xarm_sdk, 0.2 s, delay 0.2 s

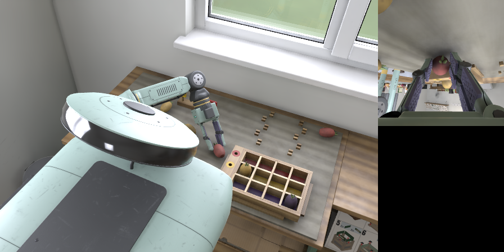R 624 16 41, -40 -57 -72, 82 -58 0, 33. Base. Camera -219 -288 1014, 64 31 -70, 44 -90 0
arm.set_servo_cartesian([624.3, 15.5, 41.4, 179.8, 43.9, 54.6])
arm.set_gripper_position(237)
base.move(0.0, 0.0, 0.0)

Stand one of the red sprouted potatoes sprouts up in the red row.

arm.set_servo_cartesian([623.8, 7.4, 87.7, 179.6, 41.6, 53.1])
arm.set_gripper_position(168)
base.move(-0.1, 0.1, 0.0)
